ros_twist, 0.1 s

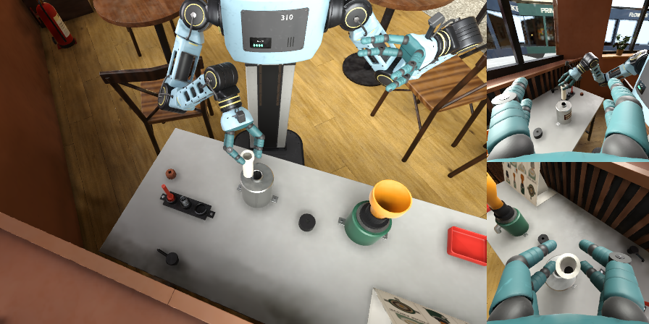R 499 -75 284, 68 31 -67, 41 -91 0, 31, tips 19 -23 131, 19 24 131, -19 26 131, -19 -25 132. L 354 243 467, 32 -94 -7, -95 -32 -1, 112, tips 19 66 131, 19 -66 131, -19 -66 131, -19 66 131. Base. Camera 921 -40 960, -51 -6 -86, -3 100 -5

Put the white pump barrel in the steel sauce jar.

right_twist: {linear: {x: -0.011, y: 0.034, z: -0.030}, angular: {x: 0.00, y: 0.00, z: 0.00}}
right_gripper: {position: 0.031}
right_thumb: {thumb_x: 0.000, thumb_y: 0.000, thumb_z: 0.000}
right_index: {index_x: 0.000, index_y: 0.000, index_z: 0.000}
right_middle: {middle_x: 0.000, middle_y: -0.010, middle_z: 0.000}
right_ring: {ring_x: 0.000, ring_y: 0.000, ring_z: 0.000}
left_twist: {linear: {x: 0.000, y: 0.000, z: 0.000}, angular: {x: 0.00, y: 0.00, z: 0.00}}
left_gripper: {position: 0.112}
left_thumb: {thumb_x: 0.000, thumb_y: 0.000, thumb_z: 0.000}
left_index: {index_x: 0.000, index_y: 0.000, index_z: 0.000}
left_middle: {middle_x: 0.000, middle_y: 0.000, middle_z: 0.000}
left_ring: {ring_x: 0.000, ring_y: 0.000, ring_z: 0.000}
cmd_vel: {linear: {x: 0.000, y: 0.000}, angular: {z: 0.00}}
